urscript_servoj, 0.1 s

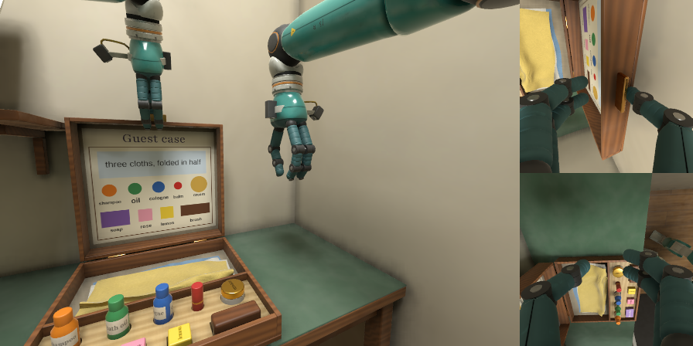R joints 111 20 -75 28 -85 97 6, 626 -56 233, 0 -2 -100, -90 -44 0, 40, tips 0 -29 146, 12 28 147, -12 28 147. L joints 104 45 -55 58 -114 97 53, 680 234 345, 40 15 -90, 83 36 43, 44, tips 0 31 145, 12 -30 147, -12 -30 147. Torso joints 467. Base. Head 0 7. Camera 200 0 279, 99 0 -12, 0 -100 0
servoj([1.9340, 0.3416, -1.3150, 0.4910, -1.4864, 1.6901, 0.0999]) # right
rq_move(175) # right
set_thumb([0.000, -0.029, 0.146]) # right
set_index([0.012, 0.028, 0.147]) # right
set_middle([-0.012, 0.028, 0.147]) # right
servoj([1.8186, 0.7934, -0.9557, 1.0067, -1.9963, 1.7003, 0.9251]) # left
rq_move(167) # left
set_thumb([0.000, 0.031, 0.145]) # left
set_index([0.012, -0.030, 0.147]) # left
set_middle([-0.012, -0.030, 0.147]) # left
set_torso([0.467])
set_base([0.000, 0.000, 0.0000])
set_head([-0.0012, 0.1194])

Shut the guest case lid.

set_thumb([0.000, -0.028, 0.146]) # right
set_index([0.012, 0.028, 0.146]) # right
set_middle([-0.012, 0.027, 0.146]) # right
servoj([1.8208, 0.7935, -0.9501, 1.0088, -1.9820, 1.7187, 0.9283]) # left
rq_move(169) # left
set_thumb([0.000, 0.029, 0.146]) # left
set_base([0.000, 0.000, -0.0001])
set_head([-0.0023, 0.1204])
